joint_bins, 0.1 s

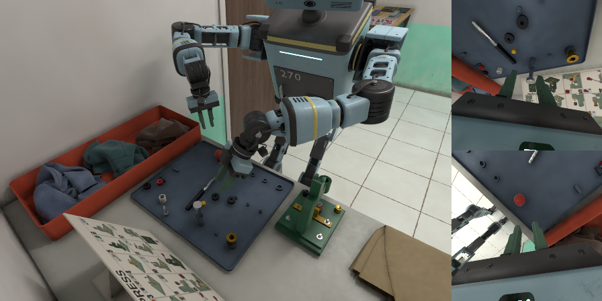R joints 127 45 -104 105 -80 76 0, 500 -196 160, 0 12 -99, 84 -53 -6, 23. L joints 117 15 -98 64 86 -53 15, 700 34 147, 41 -30 -86, 60 80 1, 40. Torso joints 411. Base. Camera 1079 383 701, -58 -50 -64, -62 78 -5

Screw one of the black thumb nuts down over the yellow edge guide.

128 128 128 128 128 128 128 54 123 124 124 131 115 134 147 92 128 128 128 128
